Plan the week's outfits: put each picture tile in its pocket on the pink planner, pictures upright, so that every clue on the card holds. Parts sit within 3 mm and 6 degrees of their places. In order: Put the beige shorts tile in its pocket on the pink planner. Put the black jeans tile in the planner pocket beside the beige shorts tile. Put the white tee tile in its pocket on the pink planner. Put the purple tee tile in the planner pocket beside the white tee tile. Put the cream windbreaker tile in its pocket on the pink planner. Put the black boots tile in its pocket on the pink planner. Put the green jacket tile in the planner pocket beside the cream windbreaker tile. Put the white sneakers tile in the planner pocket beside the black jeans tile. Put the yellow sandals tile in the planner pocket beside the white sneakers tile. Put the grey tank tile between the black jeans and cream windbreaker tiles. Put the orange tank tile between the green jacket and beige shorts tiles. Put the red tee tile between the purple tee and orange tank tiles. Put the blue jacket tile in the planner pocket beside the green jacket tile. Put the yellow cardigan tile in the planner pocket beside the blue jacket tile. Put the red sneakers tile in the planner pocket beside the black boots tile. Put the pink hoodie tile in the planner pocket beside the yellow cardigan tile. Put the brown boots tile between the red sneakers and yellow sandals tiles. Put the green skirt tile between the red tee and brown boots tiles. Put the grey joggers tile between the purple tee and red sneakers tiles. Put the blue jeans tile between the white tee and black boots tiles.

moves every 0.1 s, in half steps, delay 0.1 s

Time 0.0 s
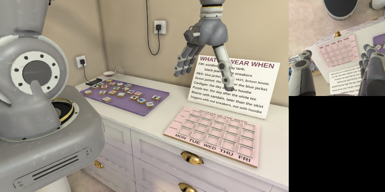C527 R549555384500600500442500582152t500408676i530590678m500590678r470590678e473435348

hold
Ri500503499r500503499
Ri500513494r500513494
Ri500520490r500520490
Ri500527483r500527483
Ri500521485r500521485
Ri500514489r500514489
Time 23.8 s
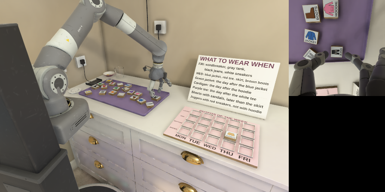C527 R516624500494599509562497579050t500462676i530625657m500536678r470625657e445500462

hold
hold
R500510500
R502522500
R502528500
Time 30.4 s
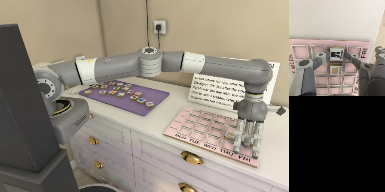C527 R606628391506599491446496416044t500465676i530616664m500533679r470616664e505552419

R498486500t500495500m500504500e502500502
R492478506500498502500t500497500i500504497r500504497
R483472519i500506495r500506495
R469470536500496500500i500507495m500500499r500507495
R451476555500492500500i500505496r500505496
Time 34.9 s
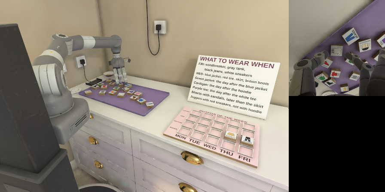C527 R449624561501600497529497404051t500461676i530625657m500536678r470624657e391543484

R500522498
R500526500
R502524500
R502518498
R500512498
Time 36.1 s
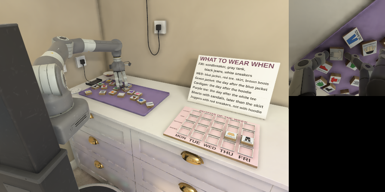C527 R449630561501600497529497404044t500465676i530625657m500532678r470624657e390546484

Rt500506500
Rt500502499i500499501m500498499
R500496500i500496503m500497499r500496503
R500488500i500494505m500497499r500495504
R503476497i500494505r500494505
R511468488500496500500i500496504e498488500
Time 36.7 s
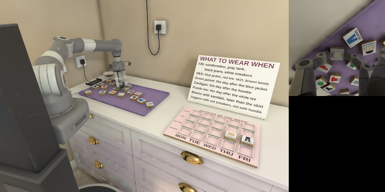C527 R449628561501600497529497404041t500467676i530620661m500531678r470620661e390544484

R522466474498486500500e495478495
R536470459498478500500i500498502r500498502
R552472440500468500500i500501499
R571478422500458500500
R579484413500454502500r500501499
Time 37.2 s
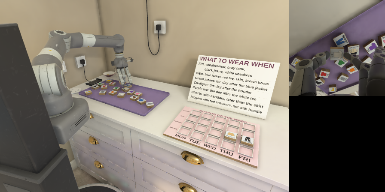C527 R459620550502600497548497412041t500467676i530617664m500531678r470617664e390533482

R581490412498454500500
R580494409498454500500e527454490
R578496409498452500500r500499500
R582498410498452500500
R582498410498452500500
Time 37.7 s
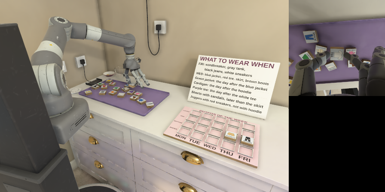C527 R481618525503600498582497443041t500467676i530616665m500531678r470616664e400518478

R580500409498454500500
R580500409500454498500e559462483
R582498410500452498500e564466482
R582498410498452500500
R581498412498454500500
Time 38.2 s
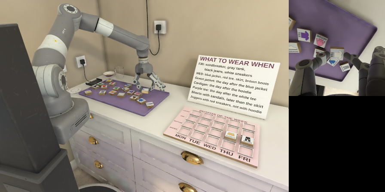C527 R504618500503600500599497486041t500467676i530616665m500531678r470616664e418507473

R579500411500454500500
R580498409500452500500
R580498409500452498500
R580500409500452498500e578486462
R579500411500454500500
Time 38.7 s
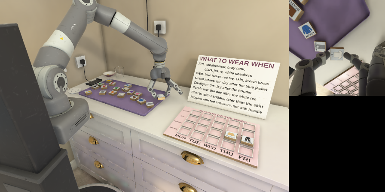C527 R526618475503600502595497531041t500467676i530616665m500531678r470616664e441500462

R582500410498454500500
R582500410500452498500
R579504411500454498500
R577508413500456500500
R568514425500460500500e569518458
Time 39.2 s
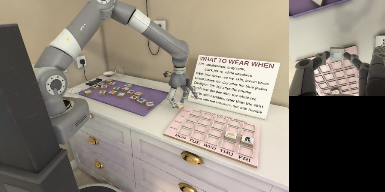C527 R550620448502600502569497573041t500467676i530616665m500531678r470616664e464500448

R555516439500468498500
R536514457500478498500
R522510474500486498500
R511506488
hold
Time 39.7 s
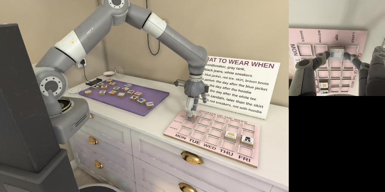C527 R560623438502600503553496585041t500467676i530616665m500531678r470616664e474503442

R500500500
hold
hold
R498508500
R498514500500498498500
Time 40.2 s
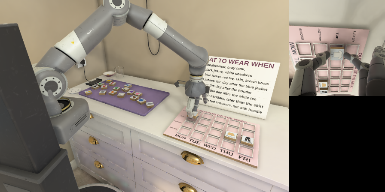C527 R560623437502600503553496585041t500467676i530616665m500531678r470616664e474503442

R500516500
R500514498502500498500
R498512498
R498508500
R500506502
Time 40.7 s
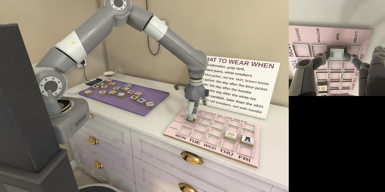C527 R560627437503600504553495585041t500467676i530616665m500531678r470616664e475504442

hold
hold
R500502500t500501500r500500501
Ri500501499m500499500r500500501
Rt500499500i500501500m500501500r500499500
R500498502t500498500i500501500m500503500
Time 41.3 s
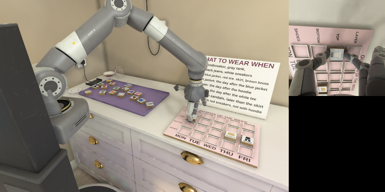C527 R560628437503600504553495585042t500466676i530615665m500532678r470616664e476505442

R500492502t500496500m500504500
R498486502
R492478506i500503498r500504497
R484472515i500506495m500501500r500506496
R471472530500498500500t500499500i500507494
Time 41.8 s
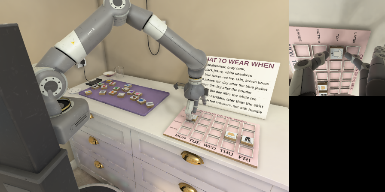C527 R559624439503600504553495585049t500463676i530617664m500535678r470617662e473501442

R455476545i500505495r500505496
R435482563498496502500i500504497r500503497e442474530
R421486577498494502500r500503498e433476534
R415490585500494502500e432476530
R418494584500494502500
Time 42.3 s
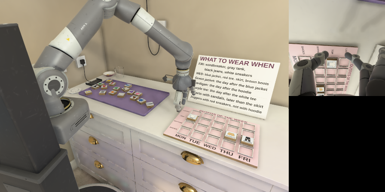C527 R540619457503600504549495587050t500462676i530624657m500536678r470625657e457494448

R418498582
R416500584500496502500
R416500584500494500500
R418500582500494500500e437496525
R418498584500494502500
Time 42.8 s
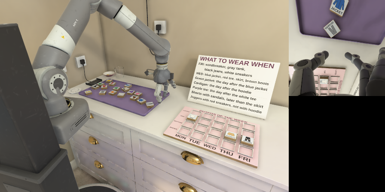C527 R517618480503600504545495589050t500462676i530624657m500536678r470625657e439490455

R416500584500494502500
R418500582500494500500
R418500582
R416502584500496502500
R418506584500494502500e450516524
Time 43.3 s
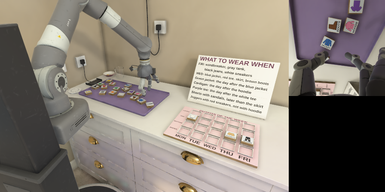C527 R494618503502600504541496591050t500462676i530624657m500536678r470625657e424491460

R420508582500494500500e449520525
R424512575500494500500e456522523
R436516564
R452518549
R469514530502498502500
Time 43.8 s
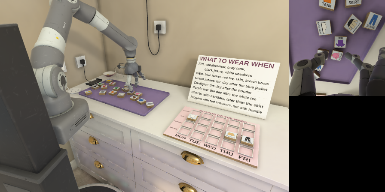C527 R475622522502600503537497593050t500462676i530624657m500536678r470625657e413497466

R482510516
hold
hold
R500500500
hold
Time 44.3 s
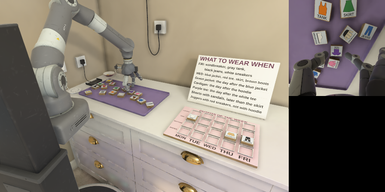C527 R473623524501600504537496593050t500462676i530624657m500536678r470625657e413498467

R500502500
R500512498
R502522498
R502526498498500498500
R500524500
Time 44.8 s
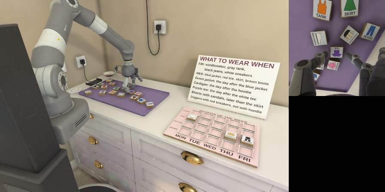C527 R473628524501600503537497593050t500462676i530624657m500536678r470625657e413500468

R498518502
R502510500
hold
R500502500
hold
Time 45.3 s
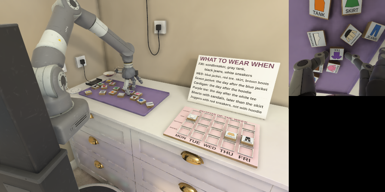C527 R473630524502600503537497593050t500462676i530624657m500536678r470625657e413501469

hold
Rt500504500m500496500
Rt500505500m500495500
Rt500505500m500495500
Rt500505500m500495500
Rt500501500m500499500
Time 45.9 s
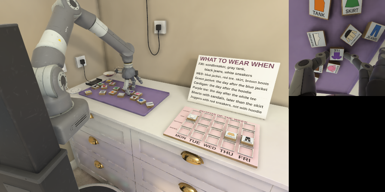C527 R473630524502600503537497593041t500466676i530624657m500531678r470624657e413501469

Rt500501499i500498502m500497499r500498501
R500498500i500495504r500497503
R500492500t500503499i500494505m500496499r500495504
R500482498t500503500i500495504r500494505
R506472491500498500500i500496503r500497502
R516466483500494500500
R534466469500488502500
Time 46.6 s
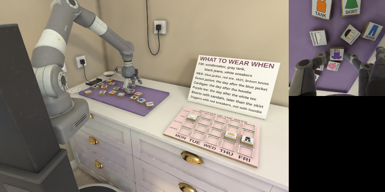C527 R474626523502600503535496594041t500467676i530617663m500531678r470614666e414498466

R549470454500482502500
R569476438500474500500e545472473
R581482424500468500500e556474470
R586488419500466500500e565476465
R589492415500466500500e567482466
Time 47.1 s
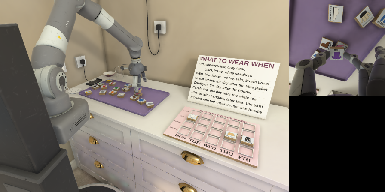C527 R491619507501600504512496599041t500467676i530616664m500531678r470614666e428490458

R588494417500466500500e567488468
R586498417500466500500e569494468
R586500419500466500500e569498468
R588500417500468500500e569502468
R588500417500468500500e567506466
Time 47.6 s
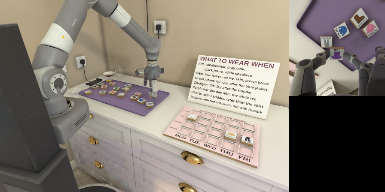C527 R515618484499600504479496598041t500467676i530616664m500531678r470614666e447488449

R588500417500466500500e568508464
R586500417500466500500e566512464
R586500419500466500500e564514461
R588500417500466498500e566520460
R588500417502466498500e565522459
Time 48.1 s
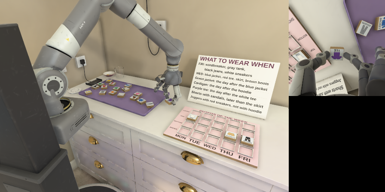C527 R542618459497600504446496584041t500467676i530616664m500531678r470614666e465492438

R586500419502466500500
R586504417500466500500
R585508421500468498500
R581512424500470498500
R567514437500474500500
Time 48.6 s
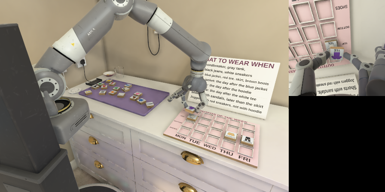C527 R563620439496600504424494565041t500467676i530616664m500531678r470614666e483502426

R550516452500480500500e544534459
R531514470500488498500e529520463
R516508483500494498500e518510475
R508504494
hold
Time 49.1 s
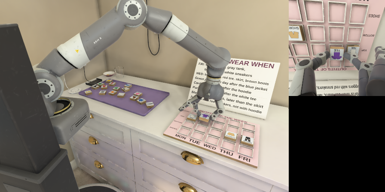C527 R574623429495600503416494553041t500467676i530616664m500531678r470614666e491507418

R500500500
hold
hold
R500506500500498498500
R498514500e506502491
R498516502e507504487
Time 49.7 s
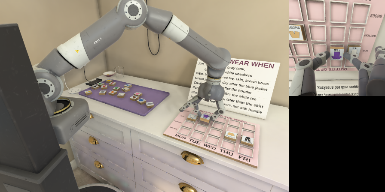C527 R574625429496600503415495553041t500467676i530616664m500531678r470614666e491507417

R500514502e507504489
R500510502
R500508500
R498506500
hold
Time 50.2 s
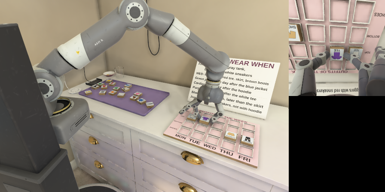C527 R574628429496600503415495553041t500467676i530616664m500531678r470614666e492508416

R500500500
hold
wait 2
R500500500t500502500m500498500r500505496
R500502498t500501500m500499500r500502499
Rt500499500m500501500r500501500
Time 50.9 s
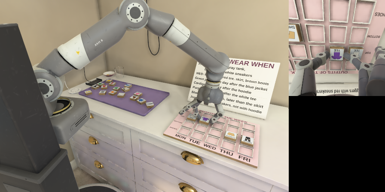C527 R574628429496600503415495553041t500467676i530616664m500531678r470615666e492508416

R498498500t500497500m500502500
R500494500t500495500m500503500r500499501
R500488502t500495500m500504500
R492478506i500501500r500501499
R482472516498502502500i500504497r500506495
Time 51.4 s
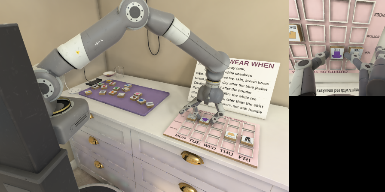C527 R574626429496600503415495553049t500463676i530616664m500535678r470614666e491507416

R466470533498504502500i500506495r500508493
R452476551495504503500i500505496r500508493
R434480567493506505500i500503497r500506495
R418486582490508506500i500505496
R412490589490508506500
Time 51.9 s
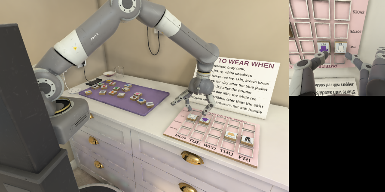C527 R560619442494600499418495557051t500462676i530621660m500536678r470624658e481498425

R412494589492508506500i500503497
R413498587492510506500
R413498587492510506500
R413500587492508508500e458500552
R415500587492508508500
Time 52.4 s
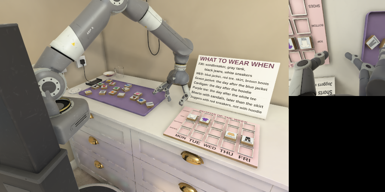C527 R533618469488599492424496565051t500462676i530624657m500536678r470624657e468495438

R414500589492508506500
R413500587492508506500
R413500587492508508500
R412502589492508508500
R413502587494508507500
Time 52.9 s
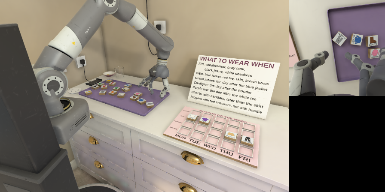C527 R512618490481597486429496570051t500462676i530624657m500536678r470624657e459497451

R413500587494508507500
R415500587494508509500
R415502587494508509500e469532546
R413502585494508507500
R413504585494508507500
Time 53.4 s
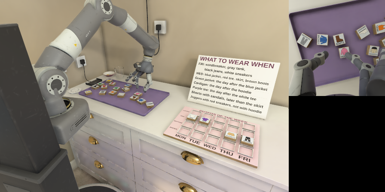C527 R485619517473594481436497577051t500462676i530624657m500536678r470624657e450505463

R415510585494508509500
R420516580494508509500
R434518567497508505500
R450516550499506504500
R469514530
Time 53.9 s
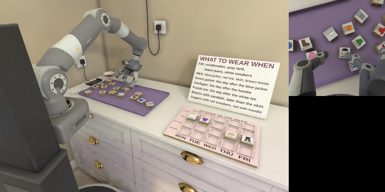C527 R466622535467592478441498581051t500462676i530624657m500536678r470624657e445518473

R484512515502502502500
R494504507
R500500502
hold
hold
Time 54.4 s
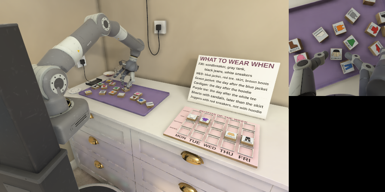C527 R463624539465591479442497581051t500462676i530624657m500536678r470624657e445520474

R500512500
R500524500
R500528500
R502524500
R502518498
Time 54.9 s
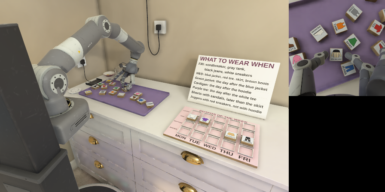C527 R463630539465591479442497581051t500462676i530624657m500536678r470624657e445523475

R500510500
R500504500
hold
R500500500
hold
Rt500504500m500495500
Rt500505500
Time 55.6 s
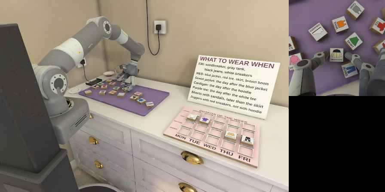C527 R463631539465591479442497581047t500463676i530624657m500534678r470624657e446523475

Rt500505500m500495500
Rt500505500m500495500
Rt500505500m500495500
Rt500502499i500499501m500497499
R500498500i500496504m500497499r500498502
R500492500i500495504r500497503
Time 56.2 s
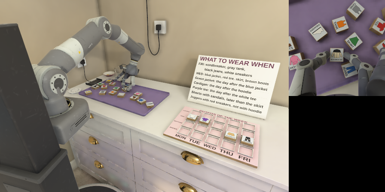C527 R463630539465591479442497581041t500467676i530624657m500531679r470624657e446523475

R500482498i500494505r500496503
R499472487498504500500i500495504
R501466476498508500500r500498502
R516466456500518500500i500498502r500496503
R535470436500528502500e507436461
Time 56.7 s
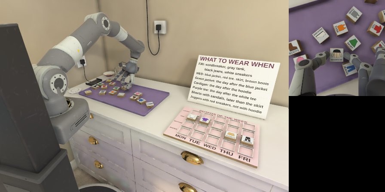C527 R463624535465591480446497584041t500466676i530617663m500531678r470620661e445514471

R560474417500538502500i500499501r500498501
R576480406500546500500r500499501
R588486401500548500500
R593492404500550502500
R594496410500550502500
